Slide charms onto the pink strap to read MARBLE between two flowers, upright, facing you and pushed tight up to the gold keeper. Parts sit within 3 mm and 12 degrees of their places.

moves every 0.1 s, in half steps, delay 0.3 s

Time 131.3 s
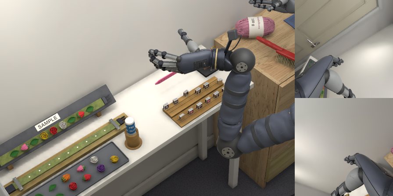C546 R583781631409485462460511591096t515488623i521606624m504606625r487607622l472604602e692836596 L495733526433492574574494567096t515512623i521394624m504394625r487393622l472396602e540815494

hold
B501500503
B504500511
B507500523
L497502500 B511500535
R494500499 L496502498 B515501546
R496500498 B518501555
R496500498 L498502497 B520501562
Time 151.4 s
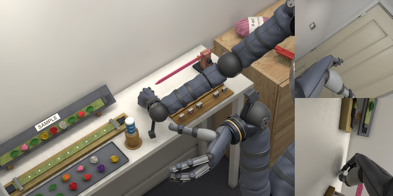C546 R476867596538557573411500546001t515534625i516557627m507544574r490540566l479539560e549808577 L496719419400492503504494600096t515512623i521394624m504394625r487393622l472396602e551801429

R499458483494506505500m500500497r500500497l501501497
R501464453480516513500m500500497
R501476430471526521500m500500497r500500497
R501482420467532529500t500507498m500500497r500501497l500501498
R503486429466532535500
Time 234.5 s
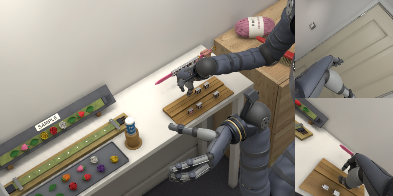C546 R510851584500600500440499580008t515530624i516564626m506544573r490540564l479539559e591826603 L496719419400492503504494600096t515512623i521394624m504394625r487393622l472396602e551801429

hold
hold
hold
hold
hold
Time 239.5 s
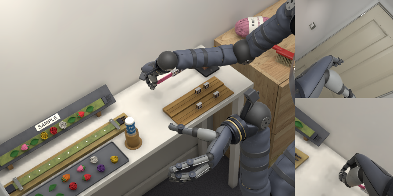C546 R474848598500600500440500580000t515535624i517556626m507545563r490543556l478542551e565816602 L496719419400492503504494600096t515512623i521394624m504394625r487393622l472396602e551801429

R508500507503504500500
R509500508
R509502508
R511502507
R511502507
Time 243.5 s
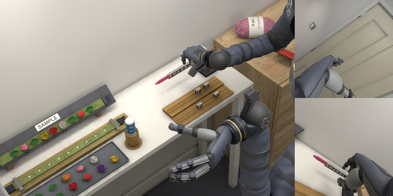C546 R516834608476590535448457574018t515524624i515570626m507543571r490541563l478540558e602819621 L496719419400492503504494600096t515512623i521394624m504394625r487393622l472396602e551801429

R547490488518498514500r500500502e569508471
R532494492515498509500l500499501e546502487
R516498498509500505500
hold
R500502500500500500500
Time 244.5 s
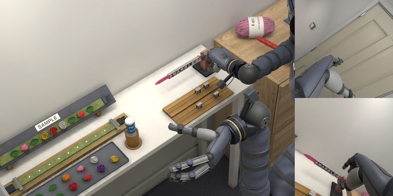C546 R530830605462576552454435561018t515524624i515570626m506543574r490541566l479539560e622821616 L496719419400492503504494600096t515512623i521394624m504394625r487393622l472396602e551801429

hold
hold
hold
hold
hold
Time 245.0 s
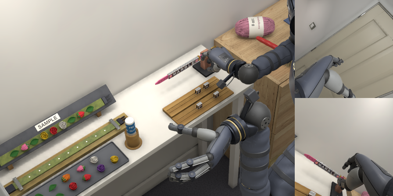C546 R530830605462576552454436561018t515524624i515570626m506543574r490541566l479539560e622821616 L496719419400492503504494600096t515512623i521394624m504394625r487393622l472396602e551801429

hold
hold
hold
hold
hold
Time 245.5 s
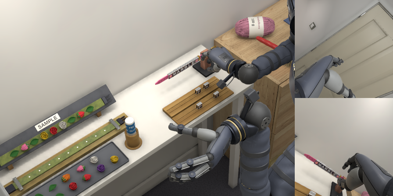C546 R530830605462576552454436561018t515524624i515570626m506543574r490541566l479539560e622821616 L496719419400492503504494600096t515512623i521394624m504394625r487393622l472396602e551801429

done
